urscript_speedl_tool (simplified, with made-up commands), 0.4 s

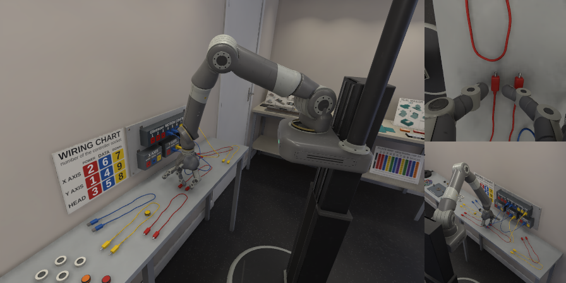R -86 666 948, 1 100 1, -88 0 47, 20, tips 0 -23 176, 30 124 157, 0 21 178, -30 125 157. Base. Camera 1523, 2 41 91, 100 -6 0

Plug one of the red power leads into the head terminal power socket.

speedl(in_tool([0.001, 0.000, 0.037, -0.01, 0.01, 0.00]), a=5)
rq_move(233)
set_thumb([0.000, 0.013, 0.000])
set_index([0.000, 0.000, 0.000])
set_middle([0.000, -0.009, 0.003])
set_ring([0.000, 0.000, 0.000])
set_base([0.000, 0.000, 0.000])
